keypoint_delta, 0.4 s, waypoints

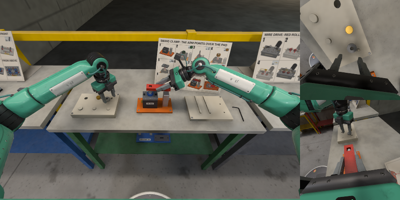R 44 406 482, -84 55 3, 3 -1 100, 34. L -221 481 479, 0 100 -1, 60 1 80, 50. Base. Head 0 46. Camera 1373, 0 72 69, 100 0 0

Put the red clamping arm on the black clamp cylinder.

R500521500500499510499499490 L501499500 B500500500
